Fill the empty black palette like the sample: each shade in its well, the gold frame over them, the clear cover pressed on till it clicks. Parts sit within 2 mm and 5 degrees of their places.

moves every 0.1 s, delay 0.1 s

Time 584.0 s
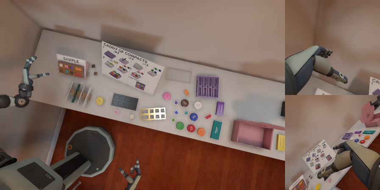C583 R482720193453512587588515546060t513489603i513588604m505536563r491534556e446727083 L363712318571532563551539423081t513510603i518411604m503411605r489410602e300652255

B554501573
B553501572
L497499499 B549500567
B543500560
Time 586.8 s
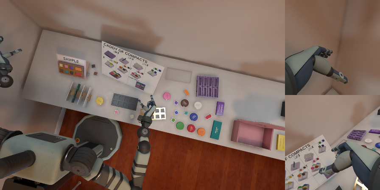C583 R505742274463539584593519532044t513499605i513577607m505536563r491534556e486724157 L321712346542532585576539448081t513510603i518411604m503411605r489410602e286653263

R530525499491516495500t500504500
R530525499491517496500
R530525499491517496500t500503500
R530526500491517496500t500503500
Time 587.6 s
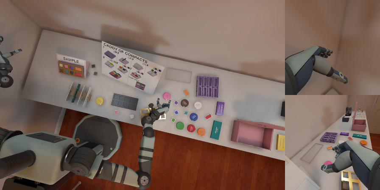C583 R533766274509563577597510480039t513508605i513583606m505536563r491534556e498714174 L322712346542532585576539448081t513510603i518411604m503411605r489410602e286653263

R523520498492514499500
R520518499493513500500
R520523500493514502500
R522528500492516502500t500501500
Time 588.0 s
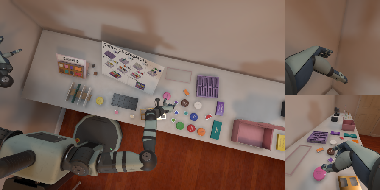C583 R545776274525571566591505460038t513509605i513583606m505536563r491534556e502695202 L322712346542532585576539448081t513510603i518411604m503411605r489410602e286653263

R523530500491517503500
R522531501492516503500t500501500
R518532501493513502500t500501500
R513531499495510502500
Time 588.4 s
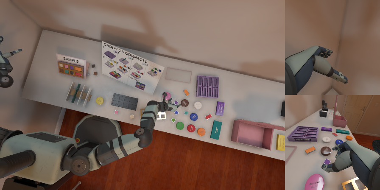C583 R556789274536579550579502439037t513510605i513583606m505536563r491534556e497702226 L322712346542532585576539448081t513510603i518411604m503411605r489410602e286653262

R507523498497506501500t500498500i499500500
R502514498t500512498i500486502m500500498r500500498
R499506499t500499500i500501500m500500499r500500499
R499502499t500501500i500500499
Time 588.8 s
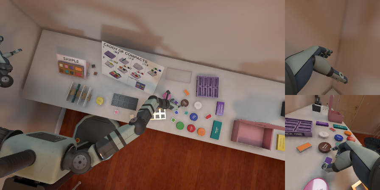C583 R559800274539582542573500432034t513512605i513581606m505536562r491534556e490714236 L322712346542532585576539448081t513510603i518411604m503411605r489410602e286652262

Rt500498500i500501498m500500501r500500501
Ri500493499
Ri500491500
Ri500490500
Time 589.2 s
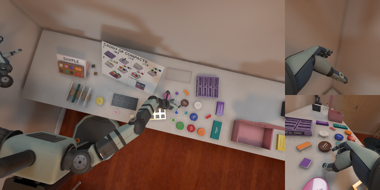C583 R559801274539582542573500432030t513514604i513577605m505536562r491534555e490715236 L322712346542532585576539448081t513510603i518411604m503411605r489410602e286653262

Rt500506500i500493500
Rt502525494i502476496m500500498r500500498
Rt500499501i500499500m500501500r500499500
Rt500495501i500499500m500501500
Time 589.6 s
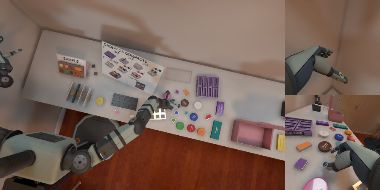C583 R559801274539582542573500432016t513521604i513563605m505536562r491534555e490715236 L322712346542532585576539448081t513510603i518411604m503411605r489410602e286653262

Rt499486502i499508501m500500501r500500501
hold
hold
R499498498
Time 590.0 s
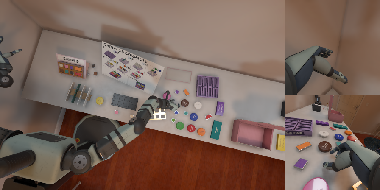C583 R559801274539582542573500432023t513515604i513564605m505537562r491534556e490715236 L322712346542532585576539448081t513510603i518411604m503411605r489410602e286653262

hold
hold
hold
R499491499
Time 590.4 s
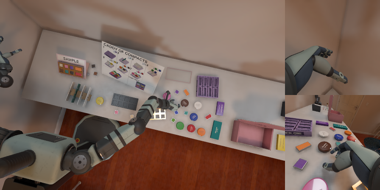C583 R559801273539582542573500432023t513514604i513564605m505537562r491534556e490715236 L322712346542532585576539448081t513510603i518411604m503411605r489410602e286653262

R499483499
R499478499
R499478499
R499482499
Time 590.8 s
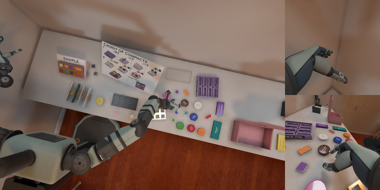C583 R559793274539582542573500432023t513514604i513564605m505537562r491534556e493708234 L322712346542532585576539448081t513510603i518411604m503411605r489410602e286652262

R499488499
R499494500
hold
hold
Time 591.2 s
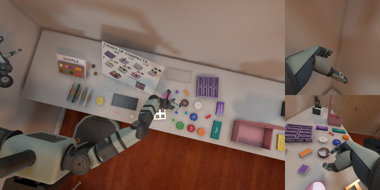C583 R559790274539582542573500432023t513514604i513564605m505537562r491534556e493705233 L322712346542532585576539448081t513510603i518411604m503411605r489410602e286653262

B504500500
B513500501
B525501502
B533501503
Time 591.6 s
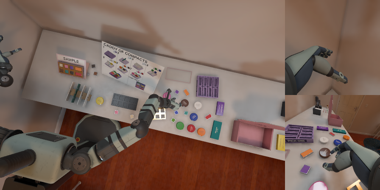C583 R560790278539582542573500432023t513514604i513564605m505537562r491534556e494706239 L322711349541532585576540448081t513510603i518411604m503411605r489410602e287653268

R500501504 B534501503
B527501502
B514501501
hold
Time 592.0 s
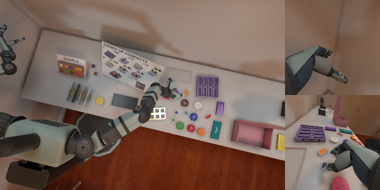C583 R562791294539582541574499432023t513514604i513564605m505537562r491534556e497705250 L324713364541533585576539448081t513510603i518411604m503411605r489410602e289652278

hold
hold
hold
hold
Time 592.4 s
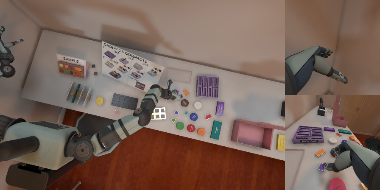C583 R562790290539582543574500432023t513514604i513564605m505537562r491534556e497705249 L323711359541532586576540449081t513510603i518411604m503411605r489410602e289652277

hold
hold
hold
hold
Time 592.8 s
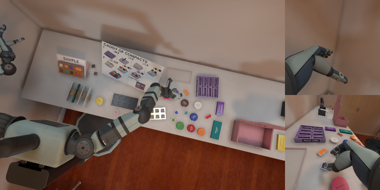C583 R562790292539582542574500432023t513514604i513564605m505537562r491534556e496705250 L323712362541532585576539449081t513510603i518411604m503411605r489410602e288653278

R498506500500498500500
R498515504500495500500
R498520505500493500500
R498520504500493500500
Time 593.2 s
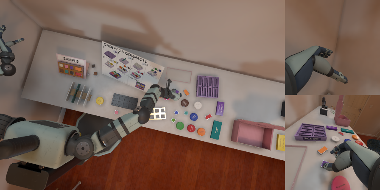C583 R562795292537582544577500436023t513514604i513564605m505537562r491534556e496707250 L323712361541532585576539449081t513510603i518411604m503411605r489410602e288653278

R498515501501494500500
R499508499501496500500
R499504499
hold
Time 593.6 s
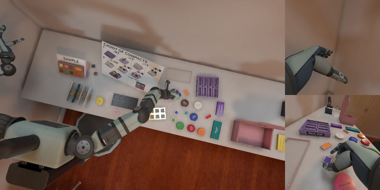C583 R561800293533582547581500442023t513514604i513564605m505537562r491534556e495711251 L323712361541532585576539449081t513510603i518411604m503411605r489410602e288652278

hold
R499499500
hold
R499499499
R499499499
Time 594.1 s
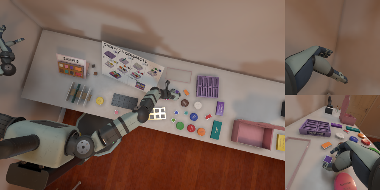C583 R561801294533582547581500442023t513514604i513564605m505537562r491534556e495712251 L323712361541532585576539449081t513510603i518411604m503411605r489410602e288653278

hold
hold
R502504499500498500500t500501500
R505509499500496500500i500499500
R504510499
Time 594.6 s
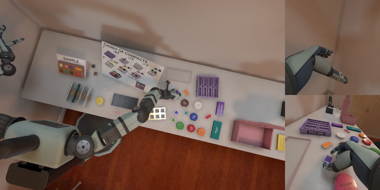C583 R562803294532582547582500443023t513514604i513564605m505537562r491534556e495713251 L323712361541532585576539449081t513510603i518411604m503411605r489410602e288653278

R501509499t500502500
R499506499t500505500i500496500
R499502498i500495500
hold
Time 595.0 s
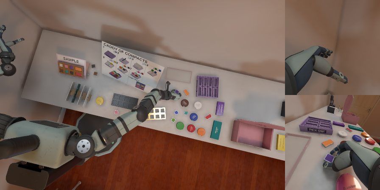C583 R563806294532582548583500445020t513517604i513563605m505537562r491534556e493717252 L323712361541532585576539449081t513510603i518411604m503411605r489410602e288653278

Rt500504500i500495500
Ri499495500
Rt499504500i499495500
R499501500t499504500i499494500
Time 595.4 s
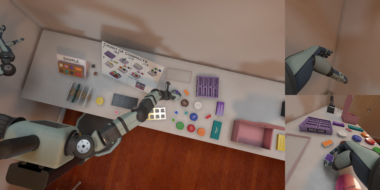C583 R563806293532582548583500445013t513521604i513559606m505536562r491534556e493717251 L323712361541532585576539449081t513510603i518411604m503411605r489410602e288653278

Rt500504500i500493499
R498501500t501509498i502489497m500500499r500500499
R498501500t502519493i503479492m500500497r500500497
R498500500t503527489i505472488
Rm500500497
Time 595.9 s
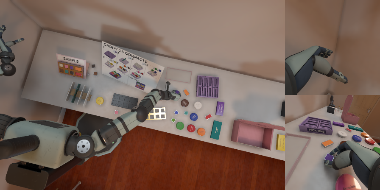C583 R563806293532582548583500445011t513523604i513556605m505537561r491534555e493717252 L323712361541532585576539449081t513510603i518411604m503411605r489410602e288653278

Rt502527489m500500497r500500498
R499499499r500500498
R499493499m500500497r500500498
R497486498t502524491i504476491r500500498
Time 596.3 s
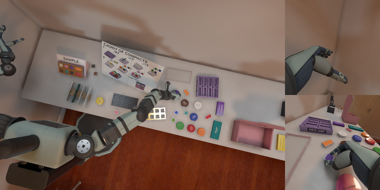C583 R563806294531582548583500445010t513524604i512556605m505537557r491534551e493717252 L323712361541532585576539449081t513510603i518411604m503411605r489410602e288653278

R486477494500498500500t501516495i503483495m500500497r500500498
R472474490500497500500t501512497i501487497r500501498
R459477485500496500500t504513496i497485495m500500498r500501498
R452483483500494500500t505516495i501482494m500501498r500501498
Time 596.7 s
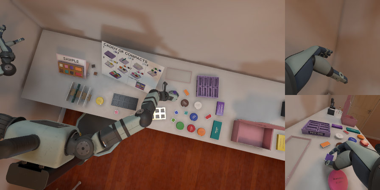C583 R555797291530582549585500447010t511523604i514557606m505537554r491534549e498706246 L324712361541532585576539449081t513510603i518411604m503411605r489410602e288652278

R449487483500494500500t504519494i503480493
R448489483500494500500t502522492i503477491r500501499
R449491485500494500500t502525491i503475490
R448492485499494500500t503527489i504473488
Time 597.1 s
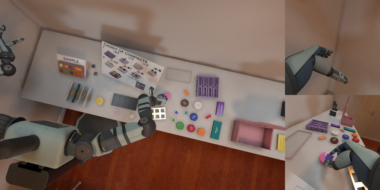C583 R530791283525582552590500457011t514523604i512556605m505538552r491536547e502697236 L323712361541532585576539449081t513510603i518411604m503411605r489410602e288653278

R447493487497494501500
R446495489496494502500
R446497491495495502500t502527489e476497552
R446499493494495502500e461494569
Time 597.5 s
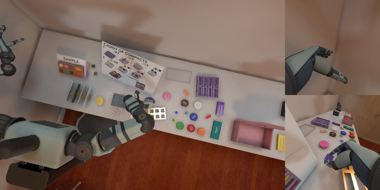C583 R510789279519584550593500464010t514524604i513556605m505538552r491536547e501697241 L323712361541532585576539449081t513510603i518411604m503411605r489410602e288653278

R446500497493494501500e449495571
R446503498491494502500e441497564 Le499502501
R448505499491495502500e436497554
R451507499491496502500e436496543
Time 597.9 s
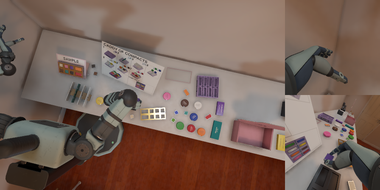C583 R487790278512590542596500473010t514524604i513556605m505538552r491536547e481695269 L323712361541532585576539449081t513510603i518411604m503411605r489410602e289652278

R458511499493496502500e442502531
R468516499494496502500t501524491i504475490e452504521
R482517499t501517494i503482494e471508511
R494514499t500512496i501487496r500501499e485508505 Le500501501
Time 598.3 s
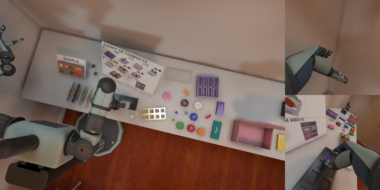C583 R470796278508594534598500479010t513524604i515556606m505538552r491536547e455696284 L323712361541532585576539449081t513510603i518411604m503411605r489410602e288653278

R500508499t502512497e493503502
R501503499e493499502 Le501500502
R501501499e496498501
R500500499
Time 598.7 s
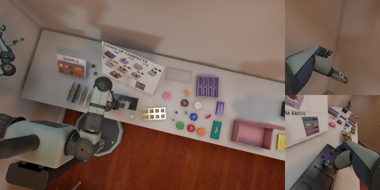C583 R469799278508594534598500478012t513522605i513556605m505538552r491537546e449698286 L323712361541532585576539449081t513510603i518411604m503411605r489410602e288653278

hold
R500500499
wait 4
R501501499
R502501499
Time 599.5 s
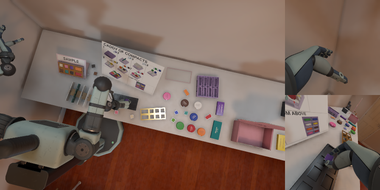C583 R469799278508594534598500478012t513522605i513556605m505538552r491537546e449698286 L323712361541532585576539449081t513510603i518411604m503411605r489410602e288653278

hold
hold
hold
R498501503
R497503507
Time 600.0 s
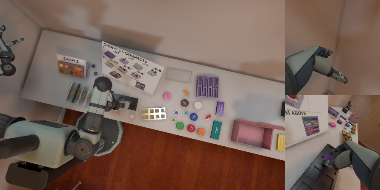C583 R470799279508594534598500478012t513522605i513556605m505538552r491537546e450698286 L323712361541532585576539449081t513510603i518411604m503411605r489410602e288653278

R497505507
R498505504
R500505501
R501505500
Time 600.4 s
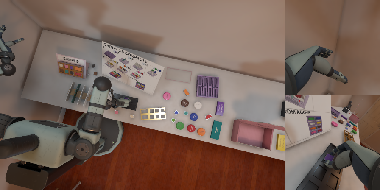C583 R468802281508594534598500478012t513522605i513556605m505538552r491537546e449699286 L323712361541532585576539449081t513510603i518411604m503411605r489410602e288653278

R501504500
R500502501t501511497i501491498
Rt500504499i500497499
Rt500499500i500501500
